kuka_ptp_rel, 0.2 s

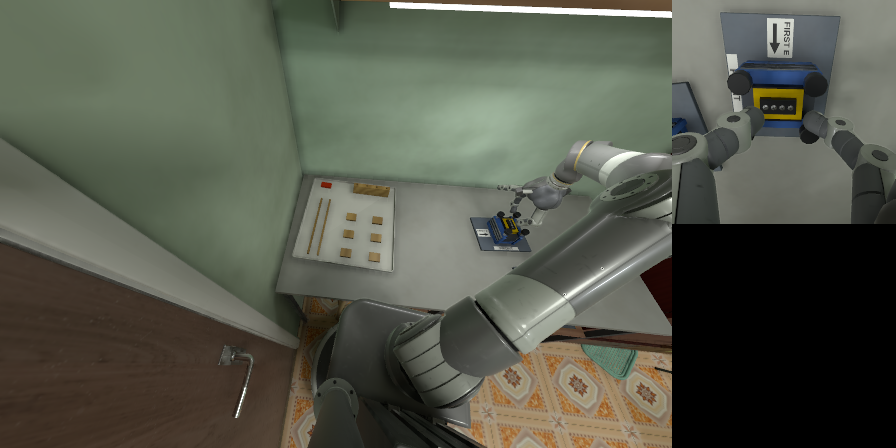R joints 47 54 25 69 -43 73 -52, 632 -382 136, 0 0 -100, 98 18 0, 37, tips 0 -31 176, 30 126 156, 0 29 178, -30 123 158. Torso joints 830. Base. Camera 7 173 835, 52 13 -85, 24 -97 0

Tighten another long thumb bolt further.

PTP_REL {A1 0.89, A2 0.82, A3 3.15, A4 -0.26, A5 -3.13, A6 0.76, A7 -21.05}
